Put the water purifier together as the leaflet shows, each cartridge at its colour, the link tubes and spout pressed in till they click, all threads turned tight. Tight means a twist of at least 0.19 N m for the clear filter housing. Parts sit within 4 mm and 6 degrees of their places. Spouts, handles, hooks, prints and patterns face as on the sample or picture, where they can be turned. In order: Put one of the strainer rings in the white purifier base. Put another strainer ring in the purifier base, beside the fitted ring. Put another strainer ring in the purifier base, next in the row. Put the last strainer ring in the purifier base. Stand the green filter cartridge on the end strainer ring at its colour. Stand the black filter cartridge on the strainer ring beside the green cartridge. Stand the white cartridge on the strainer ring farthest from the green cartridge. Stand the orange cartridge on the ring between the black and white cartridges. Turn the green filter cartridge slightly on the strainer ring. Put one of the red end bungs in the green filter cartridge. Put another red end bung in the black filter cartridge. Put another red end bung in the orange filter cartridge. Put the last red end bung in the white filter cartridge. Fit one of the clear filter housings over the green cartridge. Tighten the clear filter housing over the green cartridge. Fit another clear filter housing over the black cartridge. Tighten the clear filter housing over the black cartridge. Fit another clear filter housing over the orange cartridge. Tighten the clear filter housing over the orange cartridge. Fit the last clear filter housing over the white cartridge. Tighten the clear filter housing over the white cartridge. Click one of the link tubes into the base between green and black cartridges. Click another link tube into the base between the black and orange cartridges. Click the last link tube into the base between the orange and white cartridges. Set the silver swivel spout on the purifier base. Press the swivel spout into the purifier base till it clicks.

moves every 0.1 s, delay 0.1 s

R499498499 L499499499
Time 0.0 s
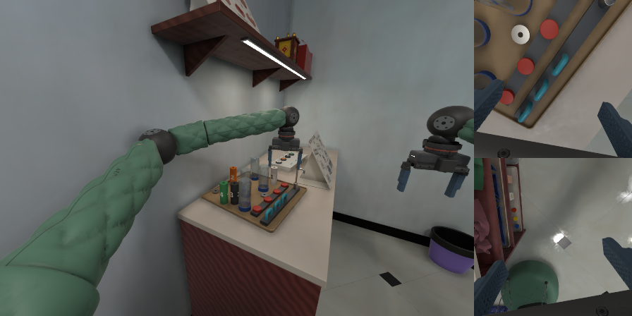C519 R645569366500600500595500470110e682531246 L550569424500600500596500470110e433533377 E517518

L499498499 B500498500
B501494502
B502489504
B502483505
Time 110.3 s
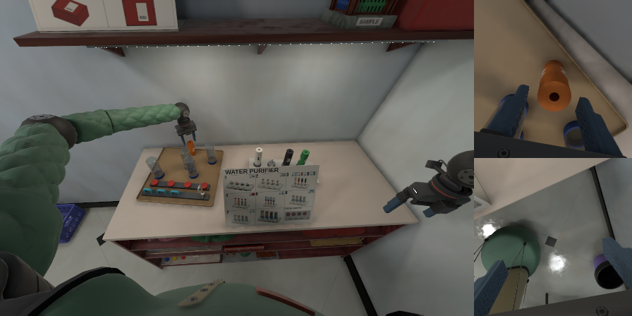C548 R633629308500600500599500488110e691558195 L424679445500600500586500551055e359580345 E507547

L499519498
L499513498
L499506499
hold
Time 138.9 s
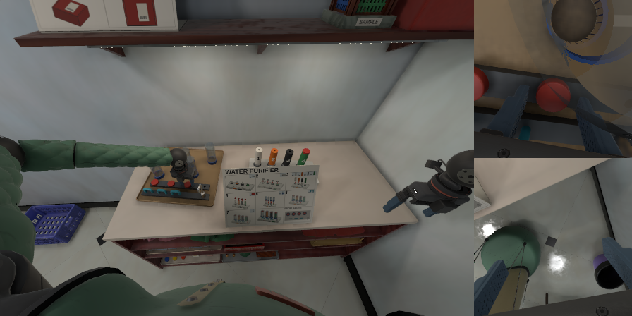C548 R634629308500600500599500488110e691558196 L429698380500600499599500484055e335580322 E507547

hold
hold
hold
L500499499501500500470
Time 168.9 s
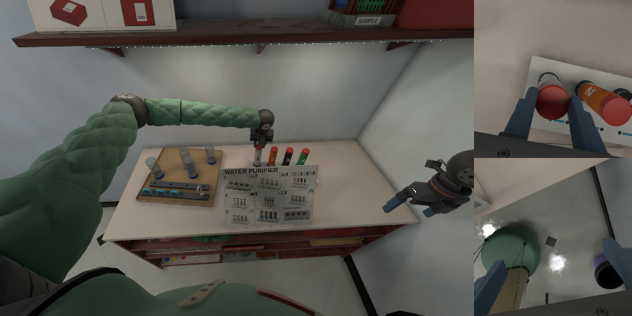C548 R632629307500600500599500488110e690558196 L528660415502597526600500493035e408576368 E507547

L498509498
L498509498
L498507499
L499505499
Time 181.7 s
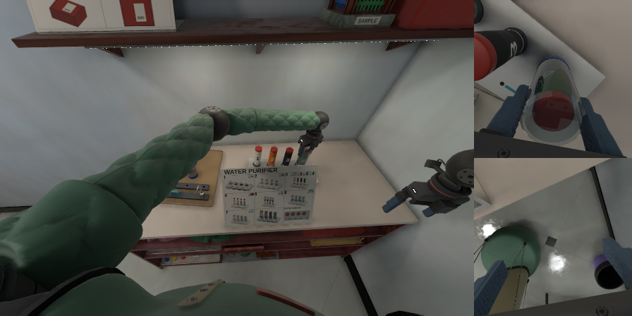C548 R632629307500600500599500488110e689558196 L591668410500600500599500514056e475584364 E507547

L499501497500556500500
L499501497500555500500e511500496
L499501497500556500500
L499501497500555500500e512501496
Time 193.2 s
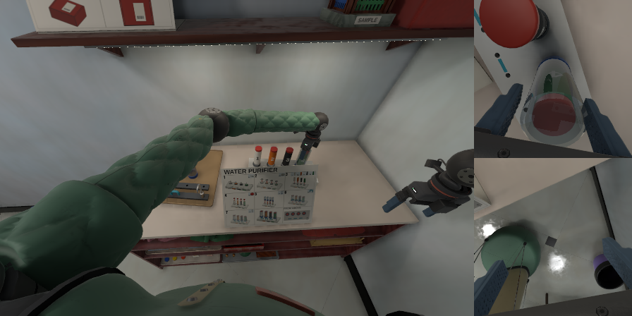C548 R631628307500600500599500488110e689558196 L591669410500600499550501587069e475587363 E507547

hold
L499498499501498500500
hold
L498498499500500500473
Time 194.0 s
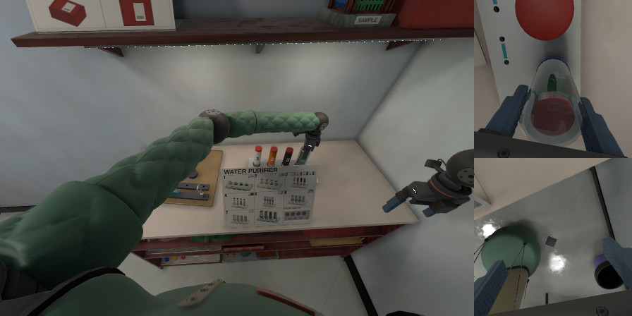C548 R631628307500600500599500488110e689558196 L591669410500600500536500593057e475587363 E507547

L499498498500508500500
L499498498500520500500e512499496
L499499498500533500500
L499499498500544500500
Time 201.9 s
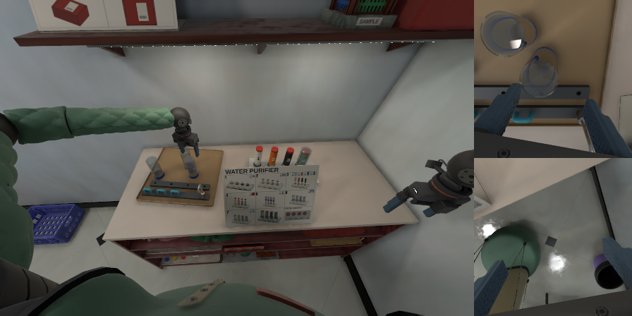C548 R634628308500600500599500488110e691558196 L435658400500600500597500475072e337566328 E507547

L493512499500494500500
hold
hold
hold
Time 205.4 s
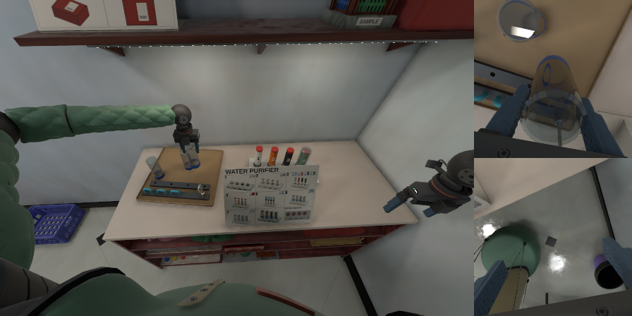C548 R634629308500600500599500488110e691558196 L444649400500600500600500508057e342563333 E507547

L547474495500485500500e529497528
L550479494500486500500e532498529
L551486494500487499500e536499530
L551489494500488499500
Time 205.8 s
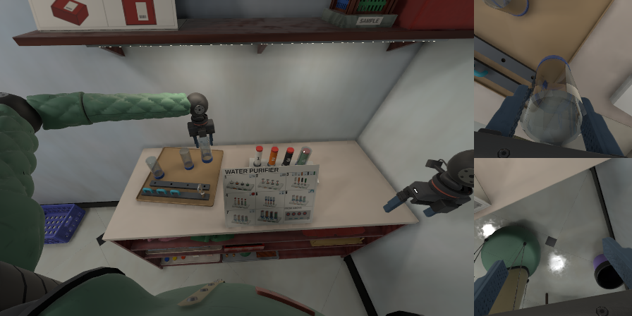C548 R633629308500600500599500488110e691558196 L464639398499600500595500530057e354561344 E507547

L553491496500488500500
L553490498500489500500
L552491500500490499500e545502527
L552491501500490499500e548500526
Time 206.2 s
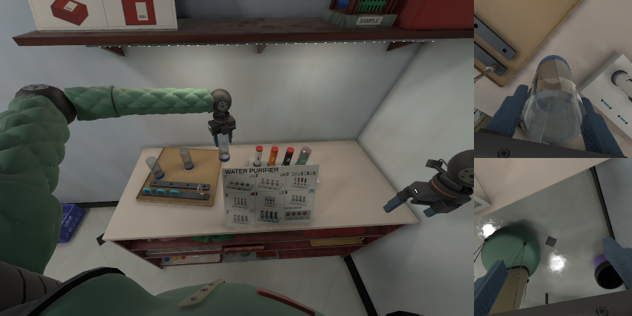C548 R633628308500600500599500488110e691558196 L488635396500600500589501546057e372561356 E507547

L552491503500490500500e551500525
L553491504501489500500e552501523
L552491506501488500500e552504520
L552491507500487499500e553503518
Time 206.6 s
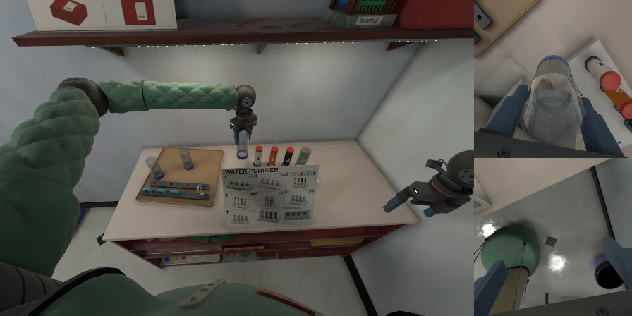C548 R633628307500600500599500488110e690558196 L511632398500600500580500560057e392561366 E507547

L552491507500486499500e554501516
L551490508501487500500e556501514
L552489510501487500500e558500512
L551491510501487500500e557501509
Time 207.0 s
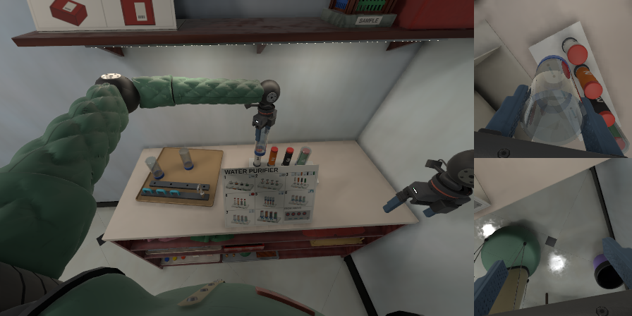C548 R632628307500600500599500488110e690558196 L534629402500600500566501575057e414561371 E507547

L551491510501487499500e559502507
L550492511500488499500e558503504
L550495512500487500500e563503502
L548500511501486500500e561506499
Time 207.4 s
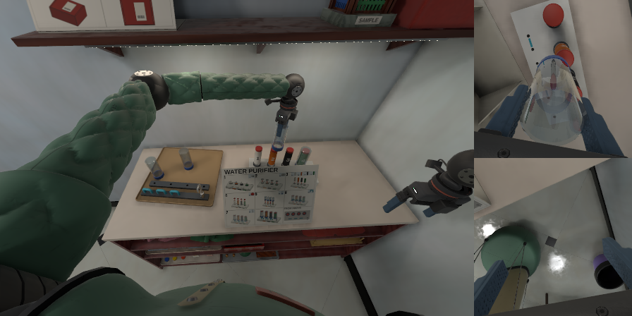C548 R632628307500600500599500488110e690558196 L556626408500600499550501586057e437560373 E507547

L535510508501488499500e546512497
L521516505501491499500e532515496
L507513502e519512497
L499504500500498500500e511505498
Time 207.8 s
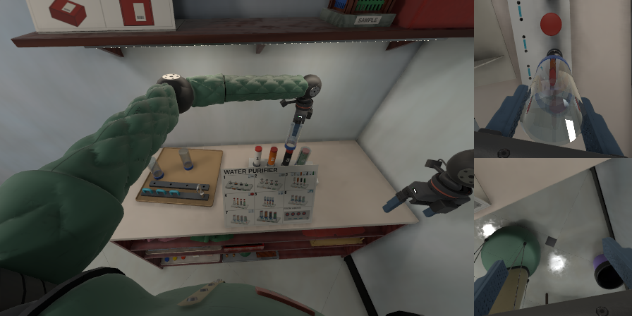C548 R631629307500600500599500488110e689558196 L570631411500600500536500593057e448564372 E507547

hold
hold
hold
hold
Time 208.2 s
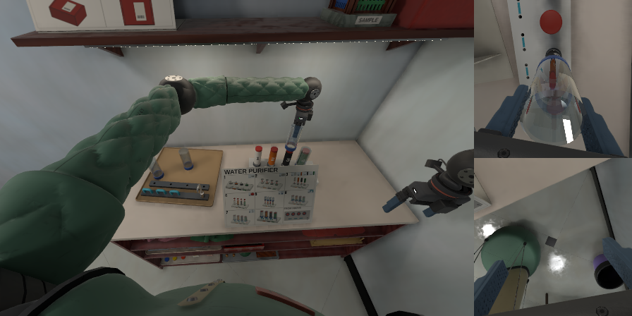C548 R632628307500600500599500488110e690558196 L570632411500600500535500594057e449564372 E507547

L500498499
hold
hold
L498498498
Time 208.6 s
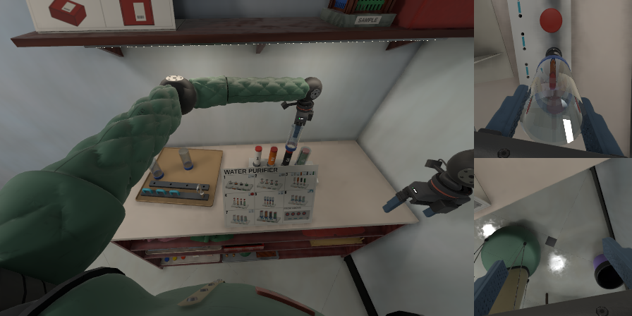C548 R632628307500600500599500488110e689558196 L570632411500600500535500594057e449564372 E507547

hold
hold
L499506499
L499515499
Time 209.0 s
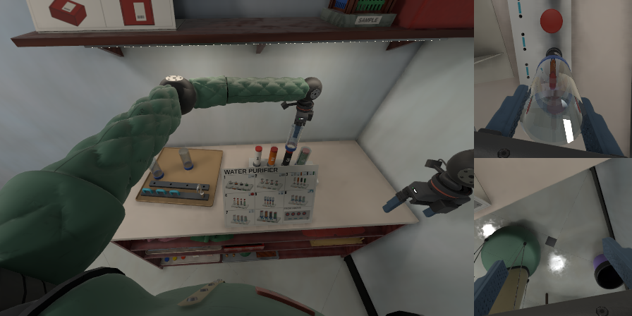C548 R632628307500600500599500488110e689558196 L570632411500600500535500594057e449564372 E507547

L498522499
L498527499
L498530499e511519496
L499534498e512521495
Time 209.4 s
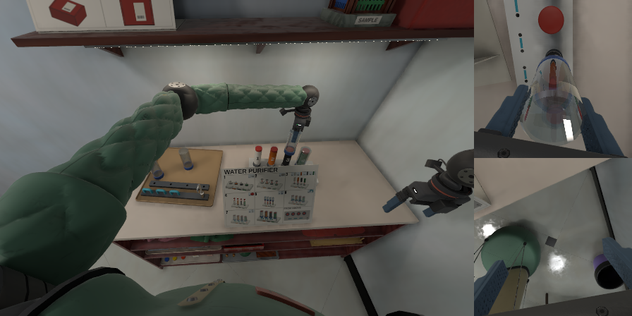C548 R632628307500600500599500488110e689558196 L570643411500600499535501594057e450571372 E507547

L499533499e513521495
L498534499e512522494
L498531499e514519495
L499527499
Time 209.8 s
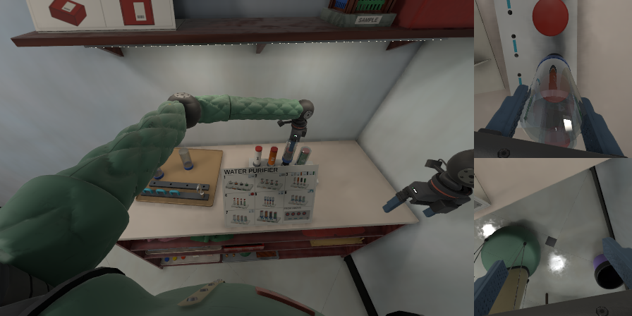C548 R632628307500600500599500488110e689558196 L570658411500600499535501594057e452579370 E507547

L499519499
L499511499
L499508498
L499507498
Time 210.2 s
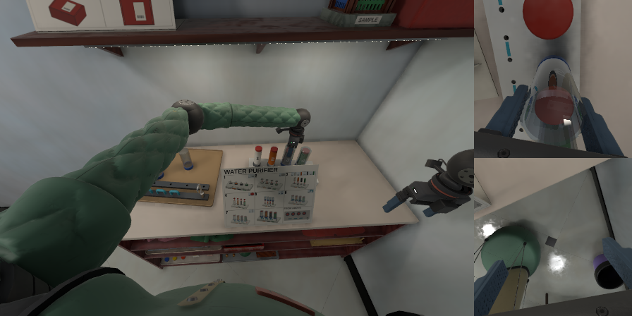C548 R632628307500600500599500488110e689558196 L570667411500600500535501594057e453583369 E507547

hold
L498501497
hold
hold
L498501497500513500500
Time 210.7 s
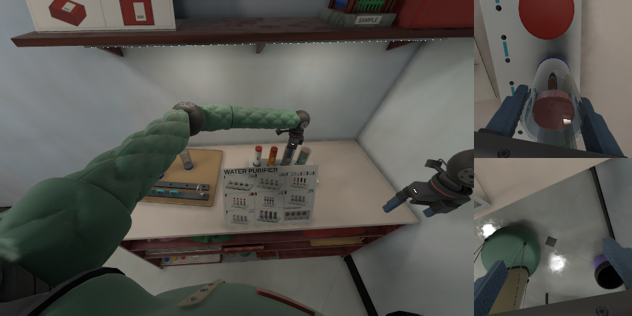C548 R632628307500600500599500488110e689558196 L570668411500600500535500594057e453583369 E507547

L498501497500527500500e509501498
L498501497500540500500
L498501497500551500500e510498499
L498501497500555500500
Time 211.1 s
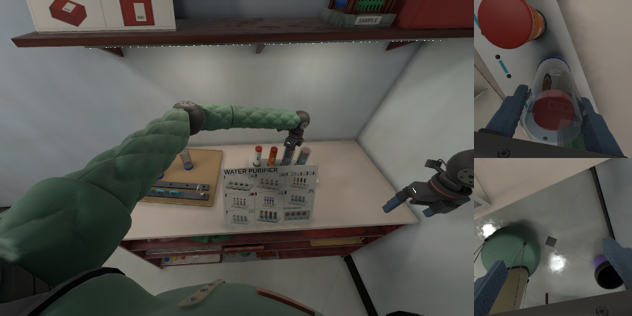C548 R632628307500600500599500488110e689558196 L570668411500600500579500561057e454581369 E507547

L497501497500555500500
L497501497500556500500e509499499
L497501497500556500500
L497501497500556500500
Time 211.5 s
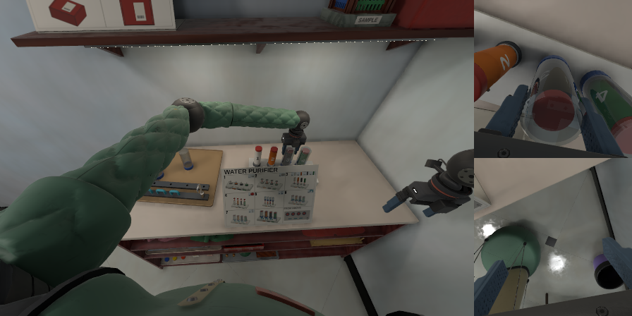C548 R632628307500600500599500488110e689558196 L570668411500600500599500484057e453579370 E507547

L497501497500556500500e510501499
L498501498500556500500
L498501498500556500500e509501498
L498501498500556500500
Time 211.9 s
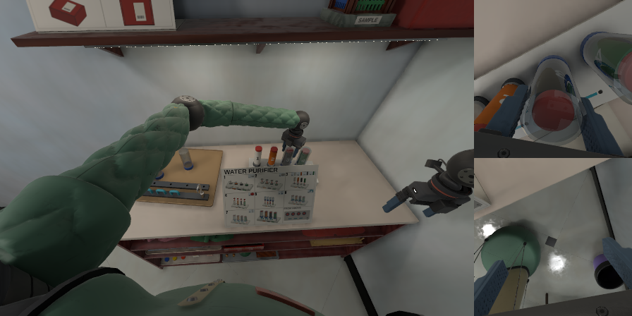C548 R632628307500600500599500488110e689558196 L570668411500600500556500417057e454578370 E507547

L498501498500557500500e509502498
L498501498500556500500
L498501498500556500500e509503498
L498501498500556500500
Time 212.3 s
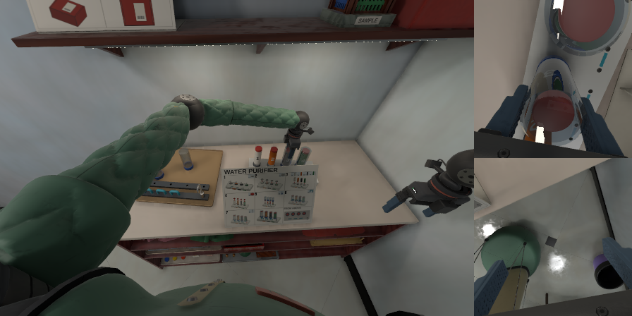C548 R632629307500600500599500488110e689558196 L569669411500600500476500403057e454577370 E507547

L498501498500556500500e512501499
L498500498500555500500
L498500498500554500500
L498500498500546500500e510504498
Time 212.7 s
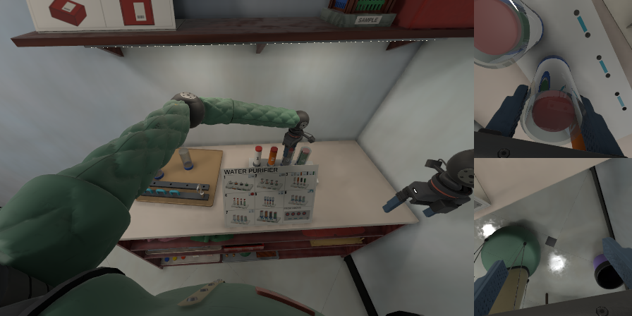C548 R632628307500600500599500488110e689558196 L570668412500600500413500451057e454576370 E507547

L498500497500534500500
L498500497500519500500
L498500497500507500500
hold
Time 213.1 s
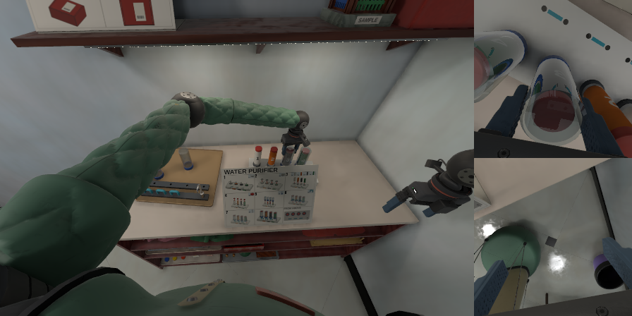C548 R632628307500600500599500488110e689558196 L570669411500600500402500481057e454575370 E507547

hold
L499498499
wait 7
L499498499500500500512
hold
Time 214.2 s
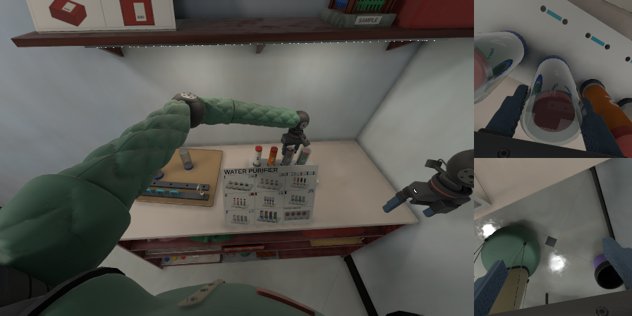C548 R632628307500600500599500488110e689558196 L570669412500600500402500481057e455575370 E507547

hold
hold
hold
L498499498500492500500
L497500498500480500500
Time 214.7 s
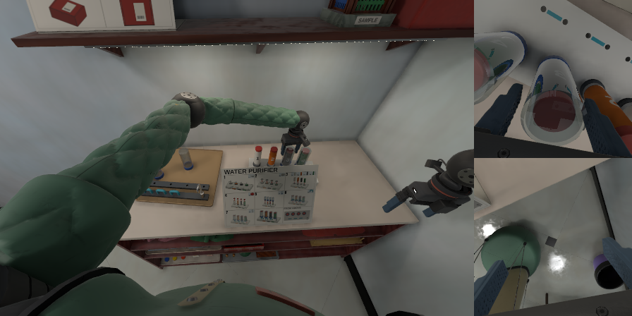C548 R632628307500600500599500488110e689558196 L570669412500600500402500480069e455576370 E507547

L497500498500466500500e509507498
L498499498500454500500
L499498498500446500500e510505498
L498499498500445500500
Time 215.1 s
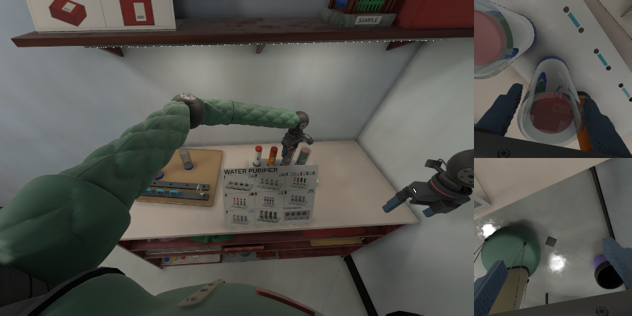C548 R632628307500600500599500488110e689558196 L569669411500600500428500430069e454577370 E507547

L499498499500446500500
L499499498500445500500e508508497
L499499498500445500500
L499498498500445500500e508507497
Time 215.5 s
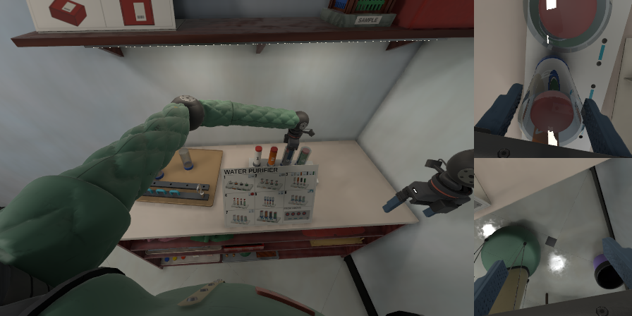C548 R632628307500600500599500488110e689558196 L569669411500600500502500400069e454578370 E507547

L499499498500445500500
L499498499500445500500e508507497
L499499498500444500500
L499498499500445500500e508507497
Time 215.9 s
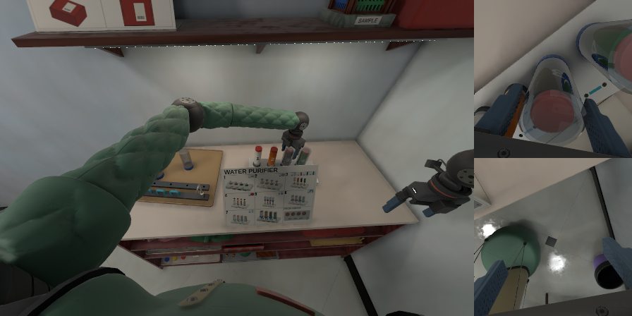C548 R632628307500600500599500488110e689558196 L569669411500600500575500434069e453580370 E507547

L500498498500445500500
L500497499500446500500e510507497
L500499499500446500500
L499499500500444500500e509508497
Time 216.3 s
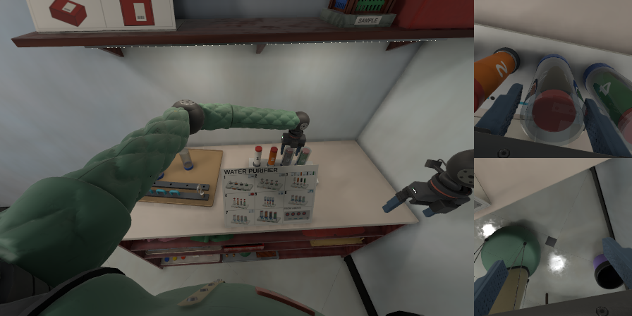C548 R632629307500600500599500488110e689558196 L570669411500600500600500509069e453582369 E507547

L499499499500444500500
L499498499501445500500e508507497
L499498499501451500500
L500497500500462500500
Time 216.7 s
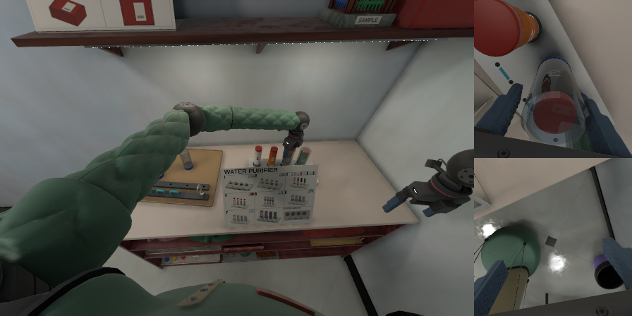C548 R632628307500600500599500488110e689558196 L570669411500600500561500579069e453584369 E507547

L500498499500476500500
L499499499500490500500
hold
hold
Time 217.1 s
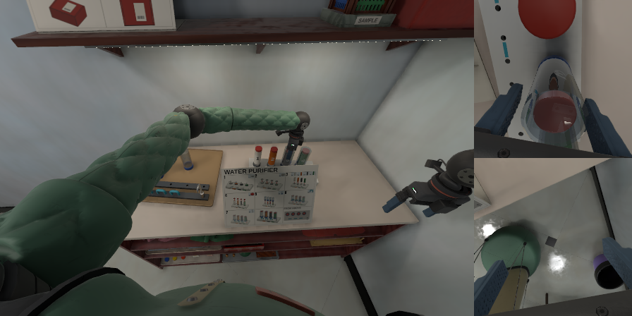C548 R632628307500600500599500488110e689558196 L570669411500600500534500594069e453586368 E507547

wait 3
L498498499
hold
hold
L499498499500500500473
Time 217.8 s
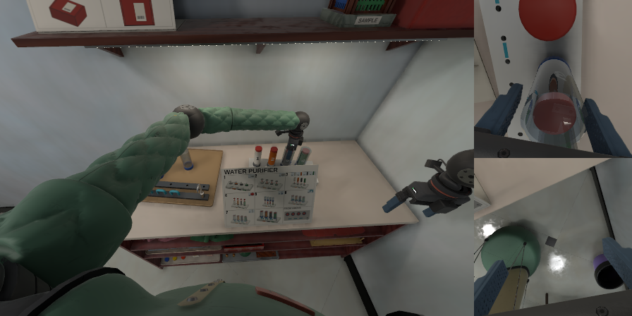C548 R632628307500600500599500488110e689558196 L570669411500600500535500594069e453585368 E507547

hold
hold
hold
hold
